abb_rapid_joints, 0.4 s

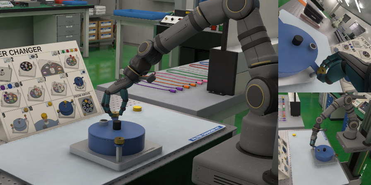R joints 21 22 31 109 30 27 -69, 499 133 100, 0 -1 -100, 64 77 0, 18, tips 12 24 104, 20 54 105, 5 55 105. Torso joints 501. Base. Camera -423 1173 537, 60 -76 -26, -77 -63 4
MoveAbsJ [20.8,22.4,31.4,109.3,30.1,26.9,-68.5], vmax, fine, tool0;
g_MoveTo 18.1;
Set_thumb [12.5,23.6,104.1];
Set_index [20.0,54.2,105.1];
Set_middle [4.7,54.6,105.3];
Set_torso [501.3];
Set_base [0.0,0.0,0.0];

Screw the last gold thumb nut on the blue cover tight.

MoveAbsJ [0.5,15.5,13.8,115.7,20.3,14.4,-33.0], vmax, fine, tool0;
g_MoveTo 2.2;
Set_thumb [15.8,49.9,94.0];
Set_index [17.9,41.6,100.8];
Set_middle [4.5,40.3,98.9];
Set_base [0.0,-0.1,0.0];
